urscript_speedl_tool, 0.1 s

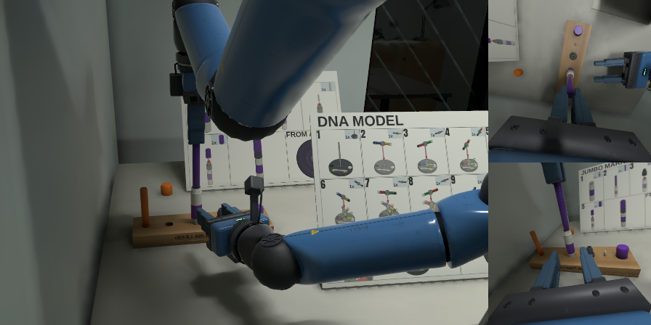R -45 387 743, -45 14 88, 89 0 46, 38. L -84 260 818, -1 100 2, 19 2 -98, 13. Base. Camera 469, 1 36 93, 100 -2 0

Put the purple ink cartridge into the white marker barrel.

speedl(in_tool([0.000, 0.000, 0.000, 0.00, 0.00, 0.00]), a=5) # right
rq_move(151) # right
speedl(in_tool([0.001, -0.006, 0.014, 0.00, 0.00, 0.00]), a=5) # left
rq_move(235) # left
set_base([0.000, 0.000, 0.00])
